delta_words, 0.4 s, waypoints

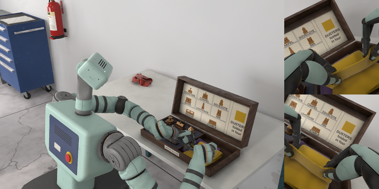R 281 891 1201, -1 87 49, 71 -34 62, 0, tips 12 33 105, 19 42 106, 5 43 106. L 222 892 1268, 48 87 -8, -71 33 -62, 0, tips 14 -31 106, 17 -42 105, 7 -43 107. Base. Camera 953, -1 43 90, 100 3 0

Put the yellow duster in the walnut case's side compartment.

R left 5 down 3 near 3 tipaway 0t503524490i497486493m500491495 L left 4 down 2 near 3 tipaway 0t502473489i499514493m497511494 B500499500
